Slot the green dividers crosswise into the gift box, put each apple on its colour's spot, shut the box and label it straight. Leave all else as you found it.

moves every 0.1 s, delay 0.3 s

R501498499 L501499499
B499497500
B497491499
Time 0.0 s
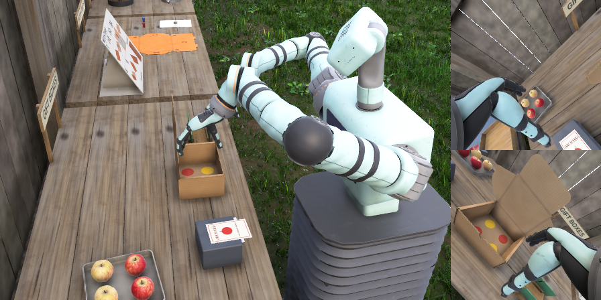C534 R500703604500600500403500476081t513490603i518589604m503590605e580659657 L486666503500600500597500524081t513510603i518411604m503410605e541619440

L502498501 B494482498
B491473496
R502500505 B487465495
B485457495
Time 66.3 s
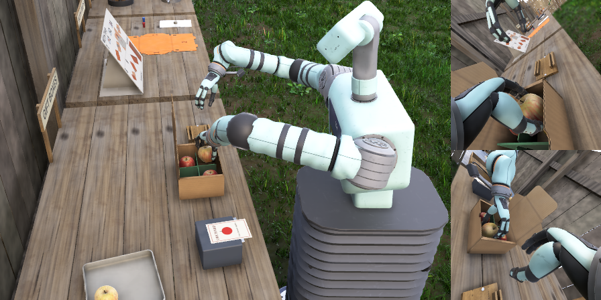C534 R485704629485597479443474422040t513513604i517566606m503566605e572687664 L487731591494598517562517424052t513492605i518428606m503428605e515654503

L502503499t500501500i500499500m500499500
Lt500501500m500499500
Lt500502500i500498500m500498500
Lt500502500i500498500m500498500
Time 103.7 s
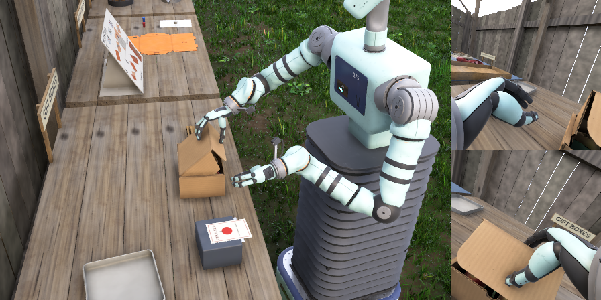C534 R490711583476590463405470489060t513503605i518576606m504575605e538705672 L512720539411542518532528591017t512475605i518446605m503446605e621727516

R500505500499500510500i500498500m500497500 L504498494494499499500
R500502500499500506500t499504500i500498500 L503498497
Ri500498500m500497500
Ri500498500m500497500 L500499500500500500500
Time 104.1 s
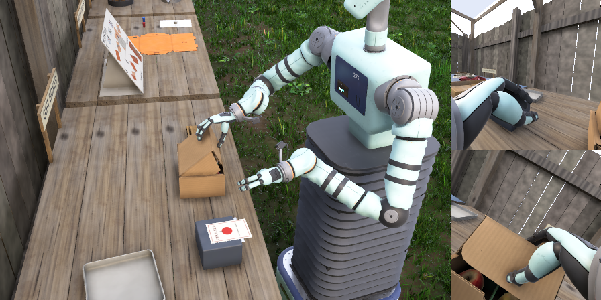C534 R490713583459582461413452489056t513506605i518574606m504575605e541708674 L516719533414549510533541585017t512475605i518446605m503446605e623725511

Rt500504500i500498500m500496500
Ri500498500
hold
Ri500498500
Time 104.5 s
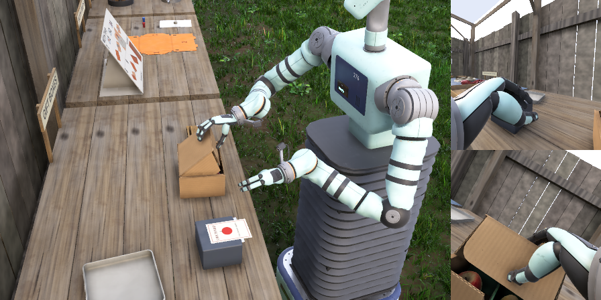C534 R489714583456581460415449490053t513507605i518573606m504573605e542708675 L516719533414550509533542585017t512475605i518446605m503446605e623725511

Rm500496500 L501499501
Rt500504500
hold
hold
R501505501500500504500i500498500 L504498495496500498500
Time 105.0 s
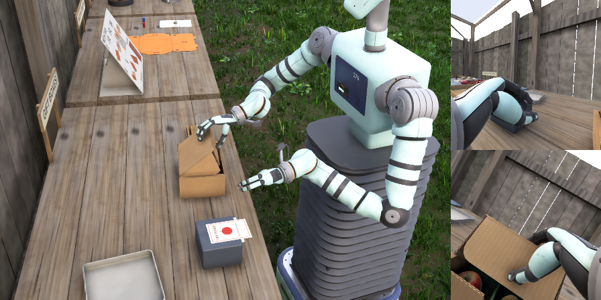C534 R489714583456580460415448490052t513507605i518572606m504573605e542708675 L516719533414550509533542585017t512475605i518446605m503446605e623725511

R503510502499500508500 L508497489491499497500
R505513502499500510500 L511496485486499496500
R506514502499500510500m500497500 L513496482483499495500e507491481
R505510501499500503500t500501500i500499500m500499500 L514497481482498494500e508490479
R505505501501500495500t500499500i500501500m500501500 L514497481482498494500e509490481
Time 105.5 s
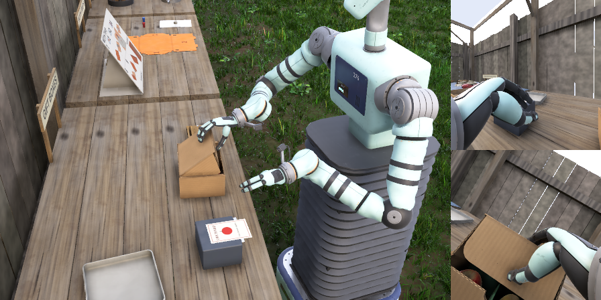C534 R490715583451577460418443490052t514508605i518572606m504572605e543709676 L518719530415552505533547582017t512475605i518446605m503446605e624724509

R504502501502500490500t500498500i500502500m500501500 L514497481482498494500e510489482
R504500501501500488500t499500500i500501500 L515496481482498495500e510488482
R506501501501500487500t499500500m500499500 L515497481483499495500
R507503501502500488500t500496500i500503500m500502500e496498497 L514497480483499494500
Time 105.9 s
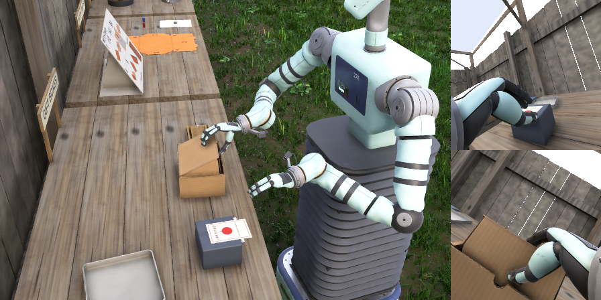C534 R492720584449576460420441490056t514506605i518573606m504574605e546711677 L525718520421559486537566565017t512475605i518446605m503446605e629719498

R507506501502500489500t500493500i500508500m499506500 L514496480482498494500
R507508501501500491500t500493500i500509500m499506500 L514497482482498495500
R506510501500500493500t499495499i500505499 L512498485486498496500
R504512501500500495500m498501500 L509498489490499497500
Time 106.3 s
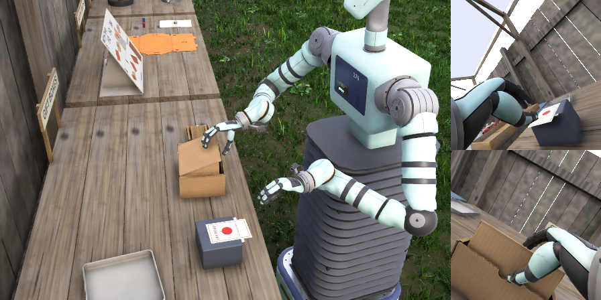C534 R495721584462584461411455489059t514505605i518575606m505578605e545711676 L530717512425560471542576549017t512475605i518446605m503446605e633714492

R503514501 L505498494494500498500
R502513501m498498500
R501507501t500499500
R501501501i500499500m499496500
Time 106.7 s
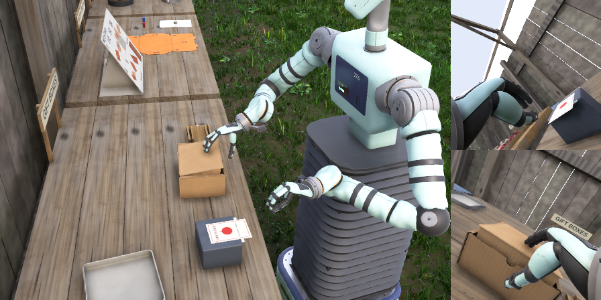C534 R497726584471588462407465488073t513498605i518582605m504585605e546712676 L536717504430556456546583532017t512475605i518446605m503446605e637709487

R500493501m499495501
R500484502m499493501e493496499
R500473504m500497500e490493500 Le497499498
R500466506m501500500e491492500
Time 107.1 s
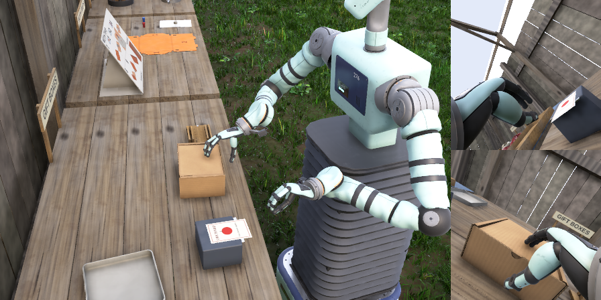C534 R498729584472588462407465488074t513497604i518582605m503586604e548713676 L536716504430556455547583531017t512475605i518446605m503446605e638708486

R500467510e493492503
R500473513e494492506
R499484510
hold
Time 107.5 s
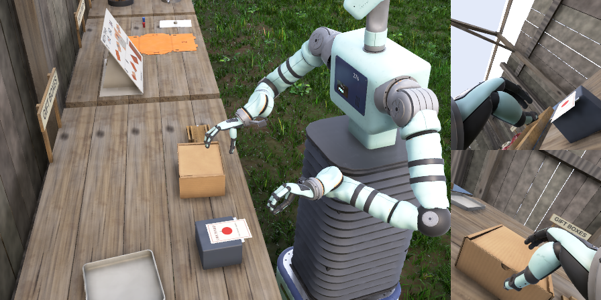C534 R497719586472588462407465488071t513497604i518581605m503581605e545710676 L536716504430556455547583531017t512475605i518446605m503446605e637708486

hold
hold
R497499501501496501500t500504500i500495500m500497500 L494507499
R492498502502491502500t500506500i500493500m500495500 L487516497
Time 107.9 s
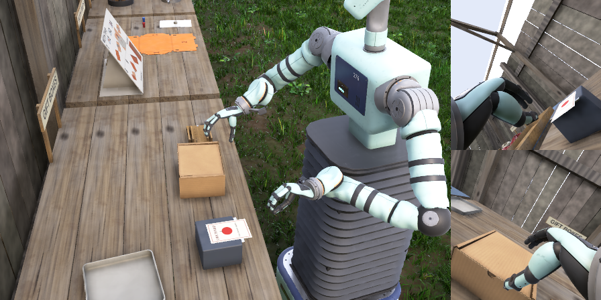C534 R497712590472588462407466488072t513497604i518581605m504581605e543708678 L536716504430556455547583531017t512475605i518446605m503446605e637708486

R487499503503487502500i500493500m500495500 L483519497
R483499505504484503500t500505500i500493500m500495500 L482520497
R483498505504483504500t500505500i500493500m500495500 L481519496500501500500e483503503
R483497505504483504500t500505500i500493500m500495500 L480515495t500496500i499502500m500503500e481501501
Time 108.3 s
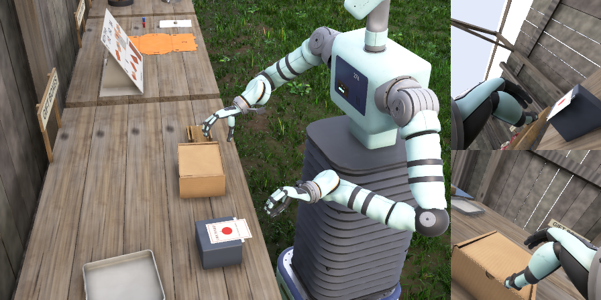C534 R494712590474589462409464479063t513501604i518576605m504578605e540702683 L532722503430556455547583531017t512475605i518446605m503446605e634710487

R483497504504483503500t500505500i500494500m500495500 L478508495t500494500i499504500m500505500e479501502
R483497504504483503500t500505500i500495500m500495500 L478503495i500504500m500505500
R483498504504483504500t500505500i500496500m500495500 L487499497t500494500i500504500m500506500
R483498504504482503500t500505500i500495500m500495500 L497498500t500495500i500505500m500506500
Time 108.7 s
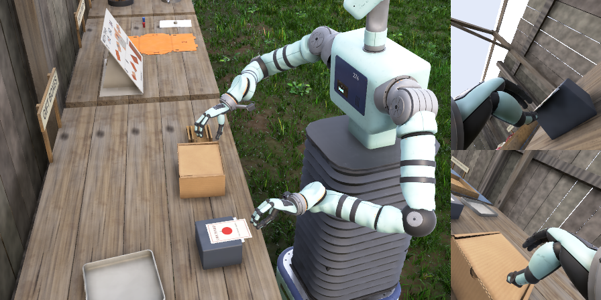C534 R486712592479590462420462454051t513506604i518568605m504572605e535689691 L522730501430556455547583530015t512474605i518447605m503447605e626711489

R484498504504482503500t500504500m500495500 Lt500495500m500506500
R484497504503483504500t500504500i500496500m500495500 Lt500498499i500505500m500501499
R483497504504483504500t500504500i500496500m500495500 Lt500499499i500505500
R481498504505483504500t500504500m500495500 Lt500496499i500503500m500504498
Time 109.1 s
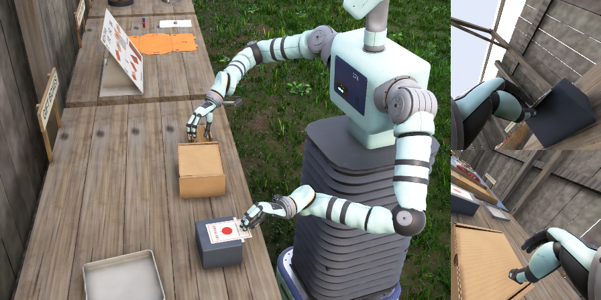C534 R478712593485592463437462432040t513512604i518562605m504566605e529675693 L517730500430556456547583530004t512468605i518452605m503453606e623711489

R481497504504484504500t500504500i500497500m500495500 Lt501492498i500503498m500505499
R485497503503483503500t500504500i500496500m500495500 Lt501490497
R489497502503485503500t500504500m500495500 Lt501490497
R492498501502489502500t500504500i500496500m500495500
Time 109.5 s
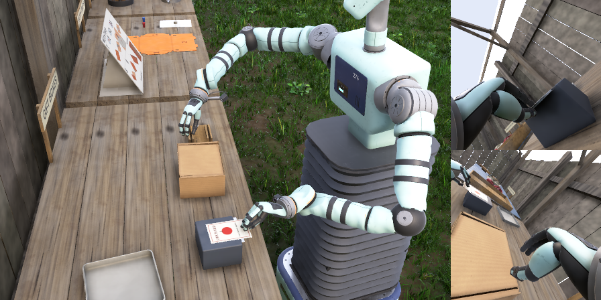C534 R471712595488593465456464418031t513516604i518558605m504561605e525665690 L517730500430556456547583530002t512469605i518454606m503453605e623711489

R496498500501494501500t500504500i500496500m500495500 Lt501492498
Rt499505500m500495500 L500500499
Rt499505500i500496500m500495500
Rt500505500i500496500m500495500
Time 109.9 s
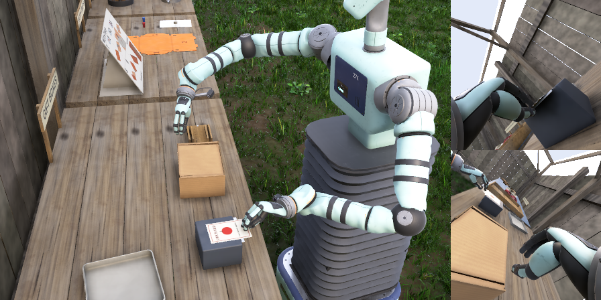C534 R465711596492594467477466409021t513521604i518554605m504554605e523671683 L517730500430556455547583530001t512467605i518455605m503453606e623711489

Rt500505500i500496500m500495500
Rt500505500i500496500m500495500
R500499499t500505500i500496500m500495500
Rt500505500i500496500m500495500
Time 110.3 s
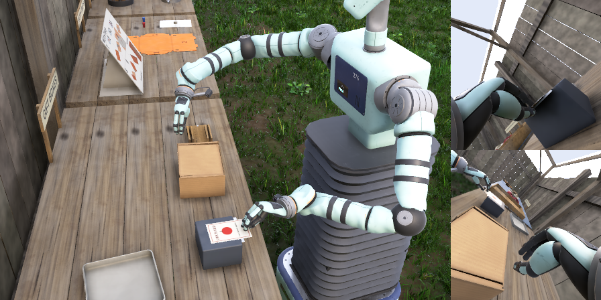C534 R465711596492594467478466409010t513526605i518549605m504549605e523671683 L517730500430556455547583530001t512467605i518455605m503453606e623711489

R500499499t500505500i500496500
Rt500505500i500496500
Rt500502500i500499500
Rt500506498i499496499m500498499
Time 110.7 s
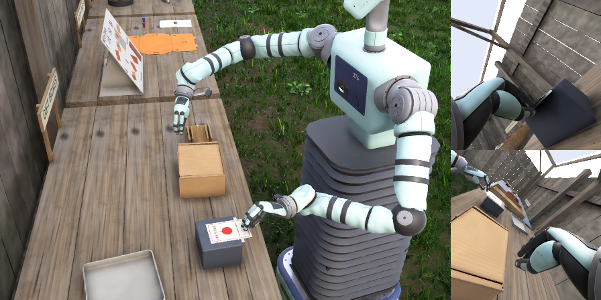C534 R464711596492594467478466409001t513531605i518545605m504543606e523672683 L517730500430556455547583530001t512467605i518455605m503453606e623711489

Rt500506498i499496499 L501492499
L503479499
Rt501504499 L504467501
L505459505e498492492
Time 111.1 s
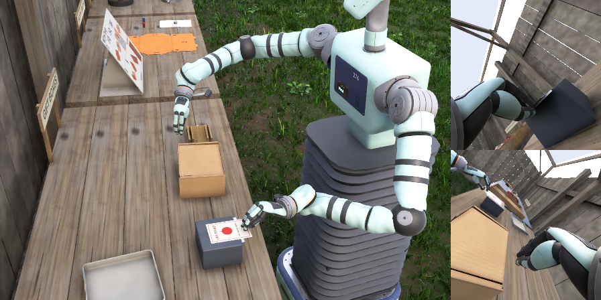C534 R464712596492594467478466409000t513535605i518543606m504541605e523672683 L517729500430556455547583530000t512467605i518455605m503453606e623711489

Rt501504499i500497499 L501461515499500501500e489496498
Rm500499500 L493471530498501502500e479506511
L486480541498502502500e472513521
L483488546498502502500e468515527
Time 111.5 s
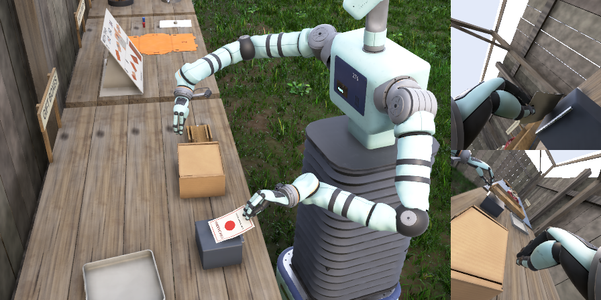C534 R464712596492594467478466409000t512535605i517542606m504541605e523672683 L518717500430556456547583530000t513465605i518455605m503455606e623709486

Rt501504499m500500499 L482492548498502502500e467514530
L483493548498502502500e468511532
L483493548498502503500i499504499m501502499e469507532
L483493548498503503500e470504533
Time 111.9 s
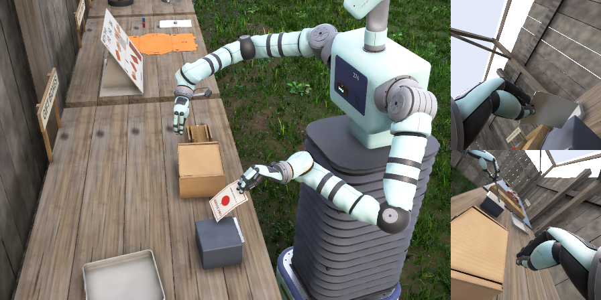C534 R464712596492594467478466409000t512534605i517542606m504541606e523672683 L513708517428553456546585527000t513465605i518455605m503455606e612713494

Rm500499500 L483494548498503502500e471502534
L483494548498503502500e472500535
Rt500504499 L483495548498503503500e473497535
Rt500503498i500498499 L484496548498503503500e475494535
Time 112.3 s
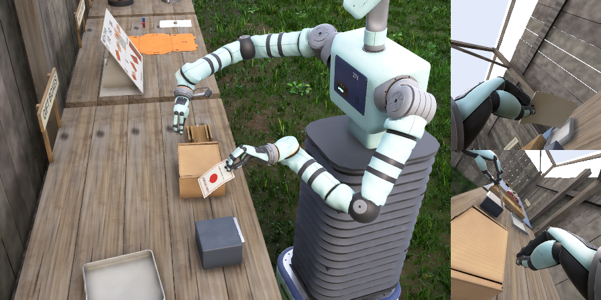C534 R464712596492594467478466409000t512535605i517542606m504542605e523671683 L504705539425549456543587523000t513465605i517455605m503455606e598717509

L484498548497504504500e477492533
Rt501503499 L485502547495506506500e479490531
R502498499t501505498i500499499 L488506540493507507500e484490523
L493509528493507507500e490492513
